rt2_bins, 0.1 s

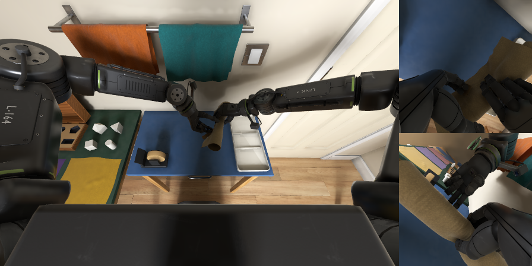R 473 -88 966, 6 24 -97, 26 93 25, 6, tips 14 29 103, 20 48 105, 5 47 105, -8 36 47, -18 35 43. L 433 -54 996, -25 -92 -31, -8 -29 95, 62, tips 13 -2 104, 20 -76 105, 6 -77 106, -8 -34 55, -18 -33 50. Base. Head 0 58. Camera 123 -1 1437, 53 0 -85, 0 -100 0

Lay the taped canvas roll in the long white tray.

0 128 128 128 136 127 128 255 128 128 128 128 128 128 128 128 128 128 128 128 128 128 128 127 125 125 122 129 128 58 128 128 128 128 128 128 128 128 128 128 128 128 128 128 128 128 128 128 128 128
